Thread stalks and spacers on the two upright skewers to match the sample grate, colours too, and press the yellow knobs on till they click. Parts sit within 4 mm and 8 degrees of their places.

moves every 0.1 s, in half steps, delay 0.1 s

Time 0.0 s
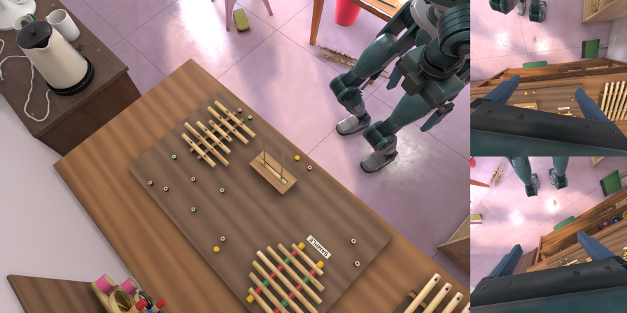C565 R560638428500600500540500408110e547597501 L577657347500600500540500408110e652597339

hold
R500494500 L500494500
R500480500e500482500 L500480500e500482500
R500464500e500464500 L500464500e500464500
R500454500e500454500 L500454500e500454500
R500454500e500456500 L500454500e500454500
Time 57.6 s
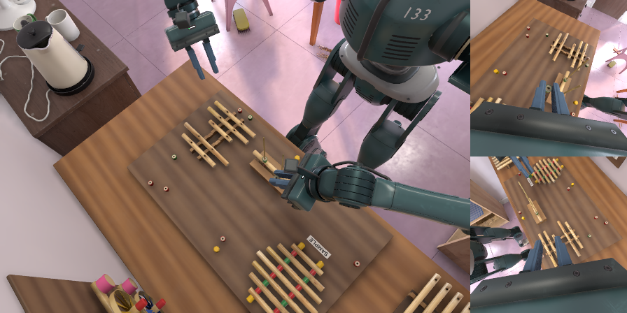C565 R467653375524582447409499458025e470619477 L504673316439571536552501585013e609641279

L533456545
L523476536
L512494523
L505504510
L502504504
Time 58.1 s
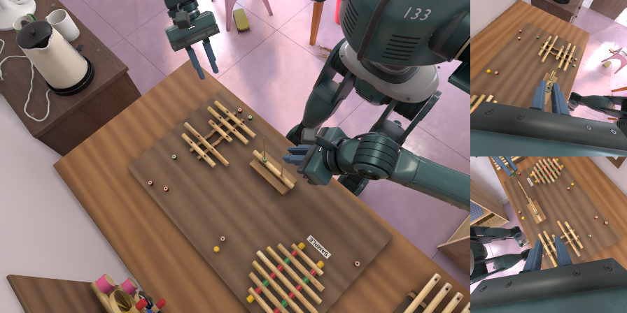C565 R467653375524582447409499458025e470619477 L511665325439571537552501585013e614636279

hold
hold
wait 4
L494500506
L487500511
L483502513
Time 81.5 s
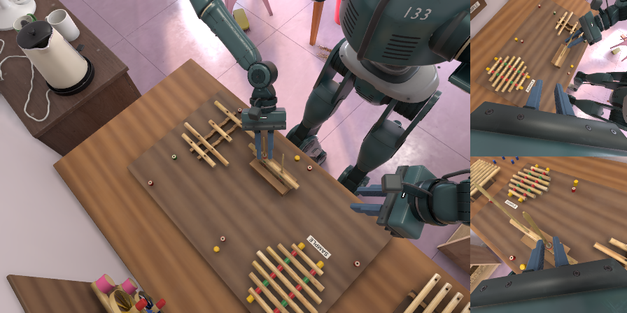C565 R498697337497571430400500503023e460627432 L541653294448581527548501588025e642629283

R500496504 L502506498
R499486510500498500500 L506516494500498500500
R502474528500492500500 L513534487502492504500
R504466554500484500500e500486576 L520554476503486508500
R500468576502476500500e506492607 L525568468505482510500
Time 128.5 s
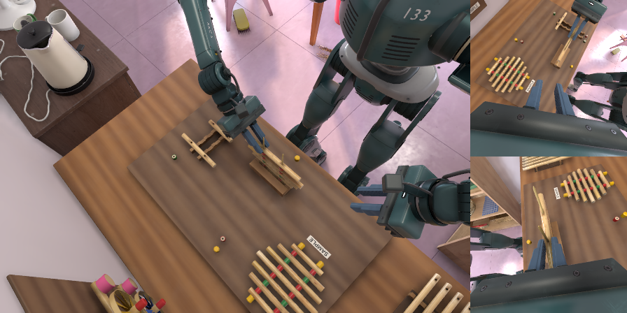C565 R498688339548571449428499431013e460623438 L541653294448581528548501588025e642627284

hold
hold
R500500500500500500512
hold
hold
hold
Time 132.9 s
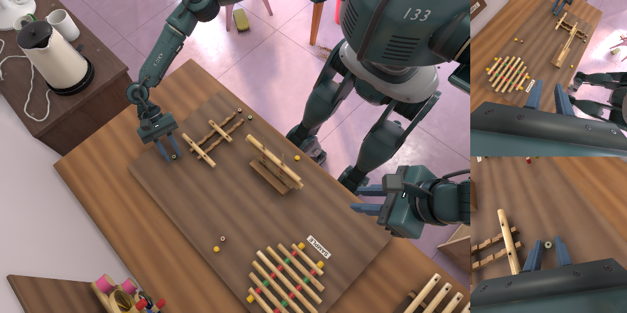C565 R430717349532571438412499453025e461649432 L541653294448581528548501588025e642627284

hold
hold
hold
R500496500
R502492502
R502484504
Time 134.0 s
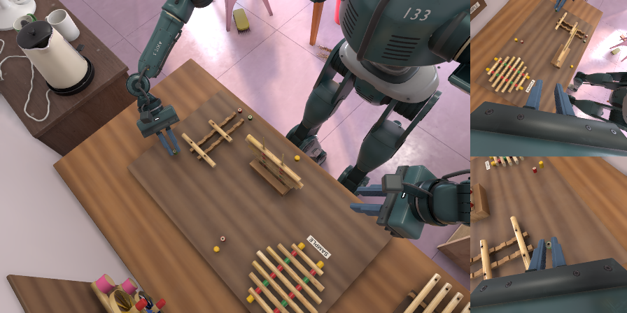C565 R434707350532571438412499453012e460640440 L541653294448581528548501588025e642627284

R583432487
R587436485500498498500
R588438483
R590438479
R590442479
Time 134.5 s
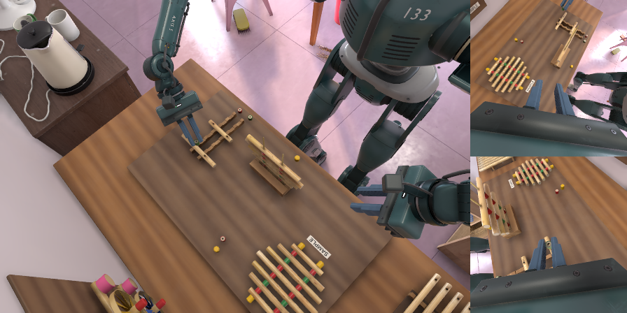C565 R455689347532572438412499453012e460628450 L541653294448581528548501588025e642627284

R590444477e505454492
R590444475e505450482
R590446473e508446479
R588448473
R586452475
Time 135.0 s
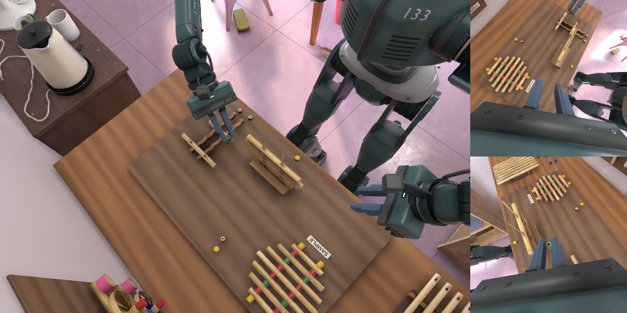C565 R479674341532572438412499452012e461615448 L541653294448581528548501588025e642627284

R574462478
R560474481
R541488485
R523498492
R510502497
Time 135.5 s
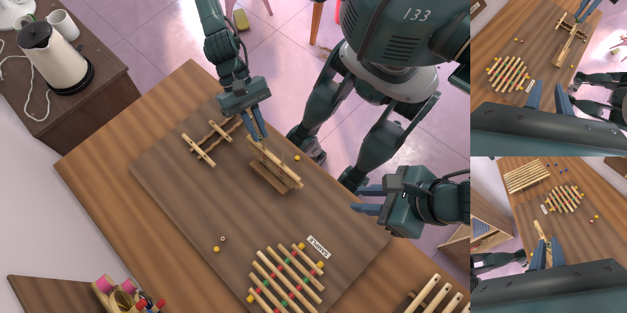C565 R498666336532572438412499452012e464604440 L541653294448581528548501588025e642627284

hold
hold
R500500500500502500500
hold
hold
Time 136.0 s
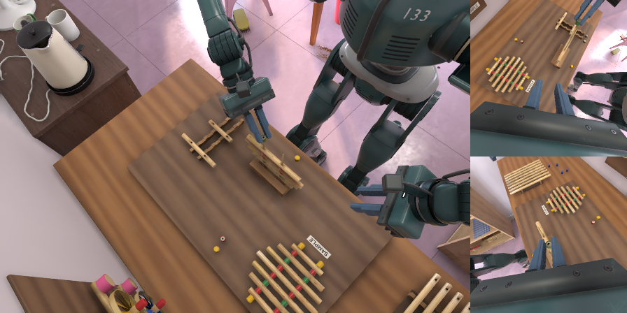C565 R499666336532572438412499453012e465603439 L541653294448581528548501588025e642627284

hold
R499500510
R499502518
R499510516
R499518508
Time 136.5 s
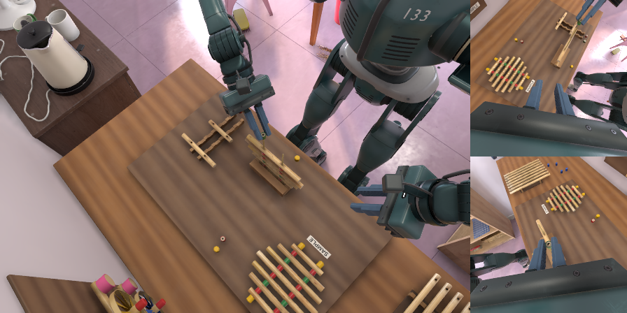C565 R499666338532572438412499453012e465603441 L541653294448581528548501588025e642627284

R500518502
R500512500
hold
hold
hold
R500510500
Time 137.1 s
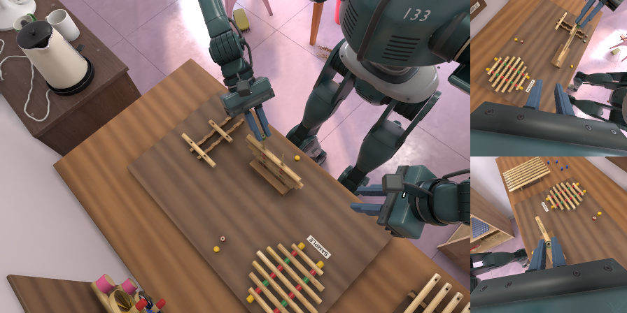C565 R499669338532572438412499453012e464604441 L541653294448581528548501588025e642627284

R500522500
R500540500
R500550500e495512482
R500550500e496512480
R498542500e495512484
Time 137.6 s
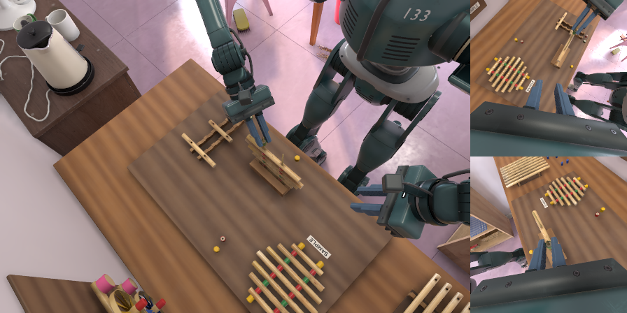C565 R499678338532572438412499453012e463606438 L541653294448581528548501588025e642627284

R500530500e497508488
R500516500e498504494
R500508502e500502498
hold
R500500500
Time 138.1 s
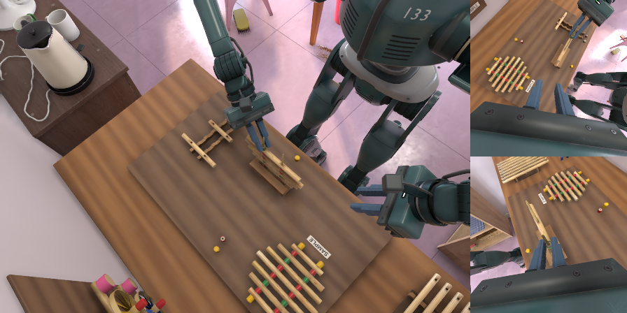C565 R499684338532572438412499453012e463608436 L541653294448581528548501588025e642627284

hold
R500500500500500500513
hold
hold
hold
R500498500
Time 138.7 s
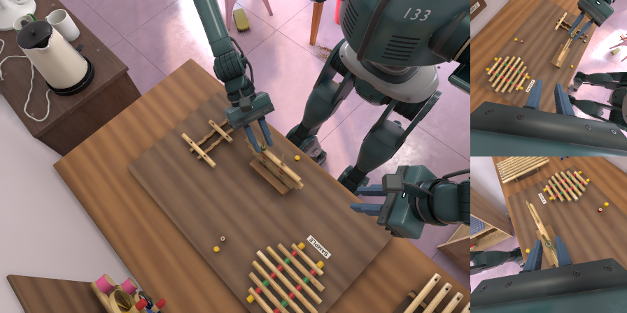C565 R499684338532572438412499453025e463608436 L541653294448581528548501588025e642627284

R497488508500502500500
R494480522502504500500e502494530
R488480549508514503500e506484553
R482488573514524505500e513474565
R482498581517530507500e513484569
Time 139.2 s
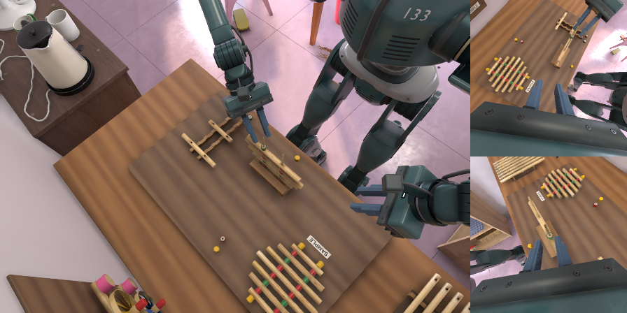C565 R497681346526574439408499460025e463606442 L541653294448581528548501588025e642627284

R484508581520532506500e509508567
R484514575522532506500e503526560
R485518565524532504500e498534546
R488520553526532504500e494530524
R489518541528530502500e492524503
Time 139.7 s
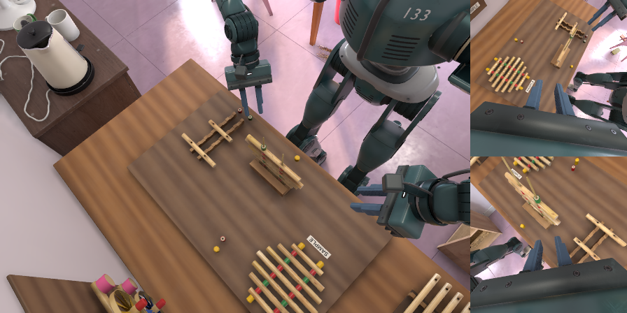C565 R492683365505586449401499488025e465609459 L541653294448581528548501588025e642627284

R492520527528528500500e490518479
R495522518528526498500e489506459
R495524512528528498500
R495528510528528496500
R495536514527530494500
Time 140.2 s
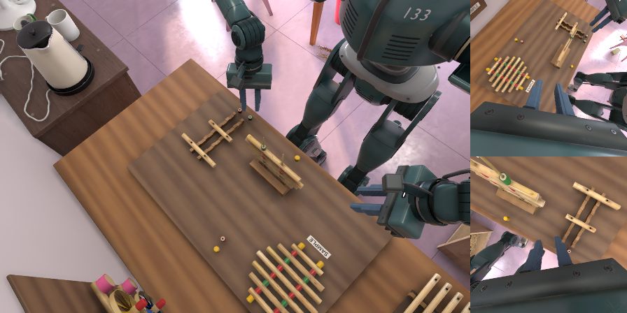C565 R490689371495596472401499514025e463612453 L541653294448581528548501588025e642627284

R494542520523530494500
R496548528521532494500
R495552532519532493500e491536489
R495556534517530493500e490544499
R493558532515528493500
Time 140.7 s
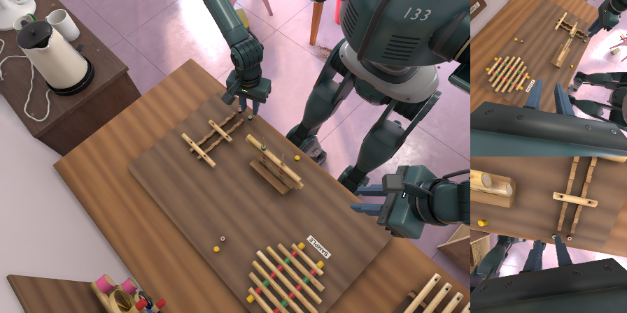C565 R488702378497600493409500542025e461615444 L541653294448581528548501588025e642627284

R496546522508520495500
R499530512504510498500e498526500
R500514506
hold
R500500500
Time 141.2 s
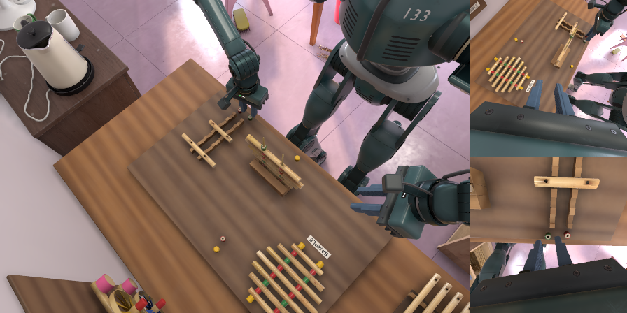C565 R488710382499600499415499553025e460623444 L541653294448581528548501588025e642627284

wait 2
R500512498
R500526498
R500536498
R502536498500500498500
R502526500e498528502
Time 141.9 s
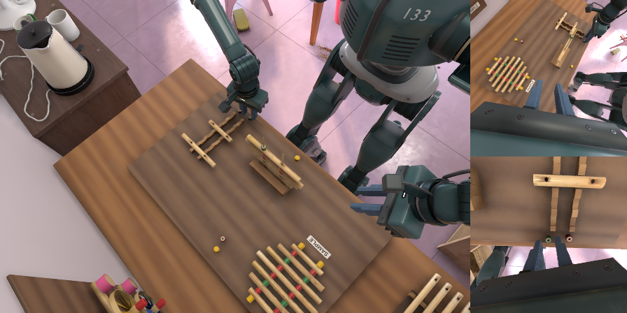C565 R488714381499600499415499553025e459626442 L541653294448581528548501588025e642627284

R500516500e500526504
R500508500e500512502
Re500506502
R500500500
hold
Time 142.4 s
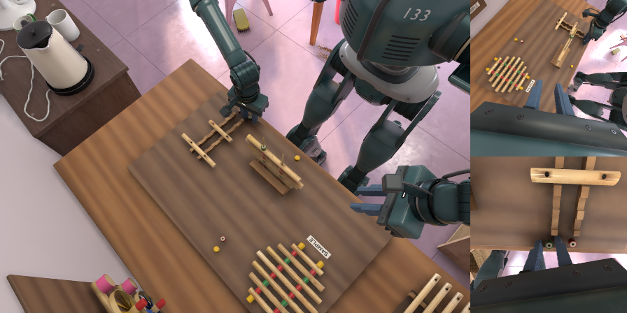C565 R488719381500600499415500553025e459630442 L541653294448581528548501588025e642627284

hold
hold
R500500500500500500475
hold
hold
hold
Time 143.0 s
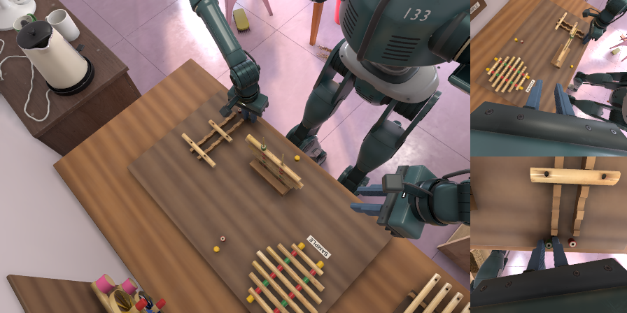C565 R488719381500600499415500553014e459630443 L541653294448581528548501588025e642627284

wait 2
R500498500
R500494500
R500488498
R502482496
R507464489
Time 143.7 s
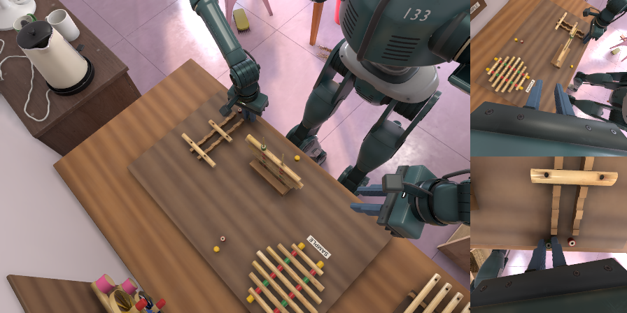C565 R488718381500600499415500553013e459630443 L541653294448581528548501588025e642627284

R516438473
R526422456
R532420446502500500500e507456442
R539422439
R543424433502500498500
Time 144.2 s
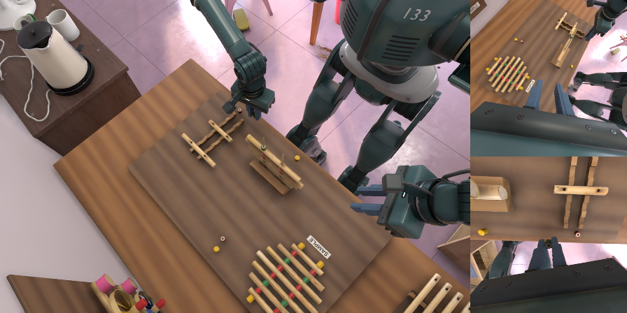C565 R493702373500600500415500553013e460622436 L541653294448581528548501588025e642627284

R548428432
R548432432
R542436427
R532436420
R523440416
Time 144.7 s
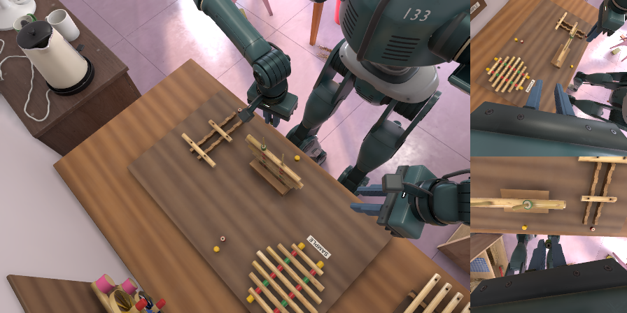C565 R506683355500600501415500553013e465613417 L541653294448581528548501588025e642627284

R515442411498500502500e539472433
R509450416e539476441
R506462430
R502478448
R499494466
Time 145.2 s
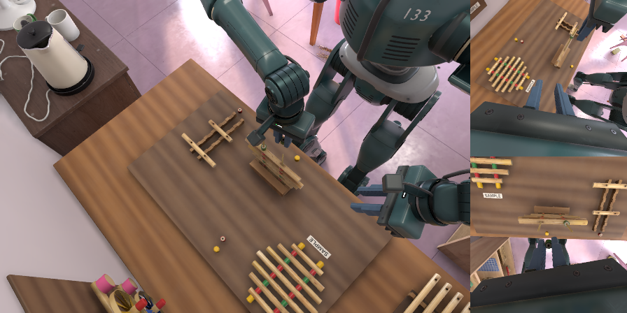C565 R510669334500600500415500553013e475607400 L541653294448581528548501588025e642627284

R499502482
R498502494498500502500
hold
hold
R500500500
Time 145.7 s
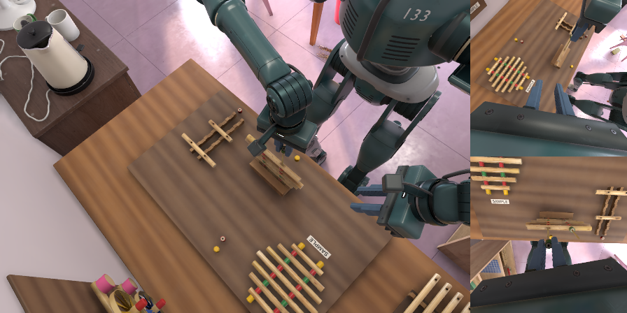C565 R510668329499600499415500553013e477607397 L541653294448581528548501588025e642627284

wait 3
R498504496
R497506492
R496512494
R498516498
R500514500
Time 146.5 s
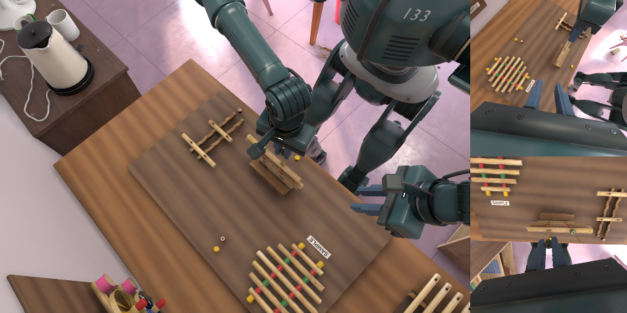C565 R510670328499600499415500553013e477608396 L541653294448581528548501588025e642627284

R500508500
R500504500
hold
hold
hold
R500510500
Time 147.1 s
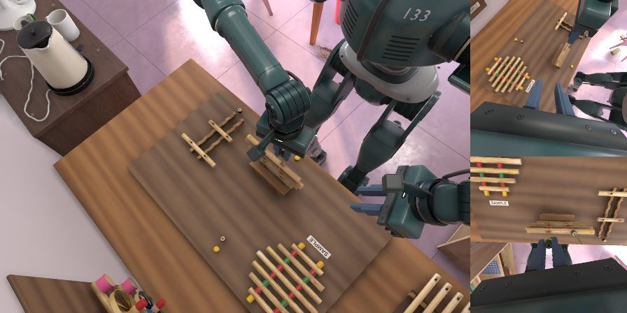C565 R510671328499600499415500553013e477609396 L541653294448581528548501588025e642627284

R500522500
R500538500
R500550500
R500552500
R500542500
